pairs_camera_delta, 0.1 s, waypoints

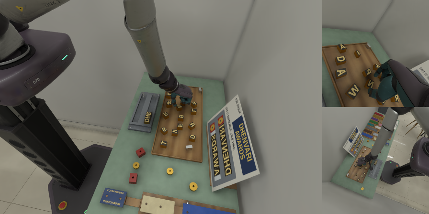R 92 -19 783, -1 68 73, 94 -24 24, 21, tips 15 22 125, 16 72 125, 6 43 74, -10 40 66, -21 39 59. Base. Camera 610, 1 -68 -73

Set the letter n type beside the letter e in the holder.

position x=-1 y=+11 z=+11 rotation rx=-0.1 ry=+0.2 rz=+0.3 grip=-1 thumb thumb_x=+0 thumb_y=+3 thumb_z=+0 index index_x=+0 index_y=-1 index_z=+0 middle middle_x=+0 middle_y=+0 middle_z=-1 ring ring_x=+0 ring_y=-1 ring_z=+0 little little_x=+0 little_y=+0 little_z=+0 | base forward=+0 left=+0 turn_left=+0.0
